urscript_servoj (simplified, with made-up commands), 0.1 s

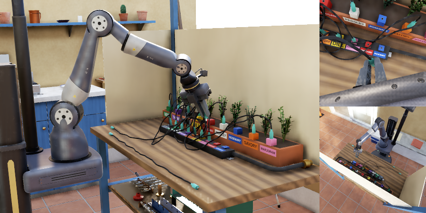R joints 26 29 85 17 43 -68, 564 -190 177, 45 1 -89, 48 -85 23, 11. Torso joints 492. Base. Camera -290 -1505 505, 44 88 -19, 89 -45 -4
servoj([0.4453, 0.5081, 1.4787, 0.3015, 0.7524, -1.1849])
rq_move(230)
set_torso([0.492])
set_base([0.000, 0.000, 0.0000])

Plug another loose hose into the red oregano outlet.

servoj([0.4454, 0.5616, 1.5159, 0.4948, 0.6281, -1.2328])
rq_move(255)
